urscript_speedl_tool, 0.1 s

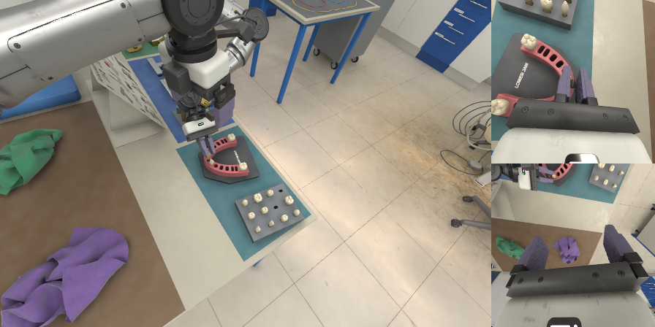R -43 276 318, 9 99 7, 80 -3 -60, 94. L -42 577 440, 42 59 -69, -85 0 -52, 12. Base. Camera 676, 11 82 57, 99 -13 0

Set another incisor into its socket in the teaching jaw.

speedl(in_tool([0.000, 0.000, 0.000, 0.00, 0.00, 0.00]), a=5) # right
rq_move(0) # right
speedl(in_tool([-0.014, -0.007, 0.008, 0.00, 0.00, 0.00]), a=5) # left
rq_move(255) # left
set_base([0.000, 0.000, 0.00])
